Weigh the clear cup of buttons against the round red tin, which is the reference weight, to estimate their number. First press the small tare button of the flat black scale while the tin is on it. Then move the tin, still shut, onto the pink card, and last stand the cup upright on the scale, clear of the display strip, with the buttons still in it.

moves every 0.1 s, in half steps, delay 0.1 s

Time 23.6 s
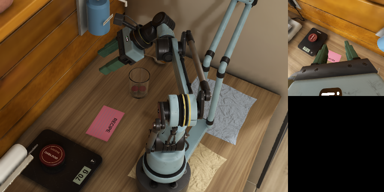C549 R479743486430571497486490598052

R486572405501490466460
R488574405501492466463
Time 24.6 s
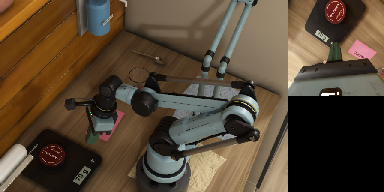C549 R473778446474596494471499596000

R497536477
R498516490
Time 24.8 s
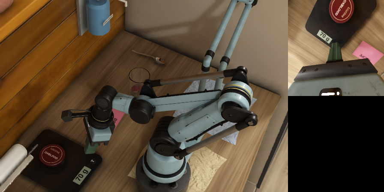C549 R472783442477597494470499595000

hold
hold
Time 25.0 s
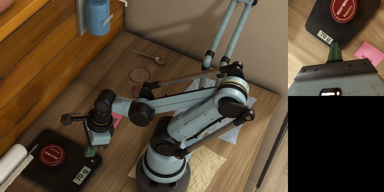C549 R472784442477597493470499595000

R500500500
R500504500
R500516500
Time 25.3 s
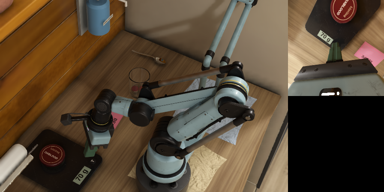C549 R472784442477597493470500595000

R500528500
R500538500
